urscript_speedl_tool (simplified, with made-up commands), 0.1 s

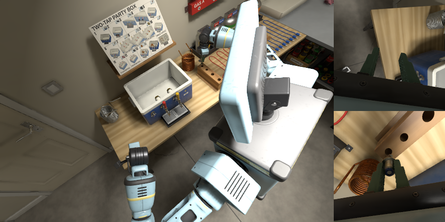R 133 904 912, -5 100 0, 9 1 -100, 20. L -298 772 173, -43 87 24, -17 -34 92, 41. Base. Camera 1079, -14 87 46, 99 16 0

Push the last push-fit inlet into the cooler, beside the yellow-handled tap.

right: speedl(in_tool([-0.040, 0.019, -0.134, -0.18, -1.02, -0.50]), a=5)
right: rq_move(255)
left: speedl(in_tool([0.000, 0.000, 0.000, 0.00, 0.00, 0.00]), a=5)
left: rq_move(161)
set_base([0.000, 0.000, 0.00])
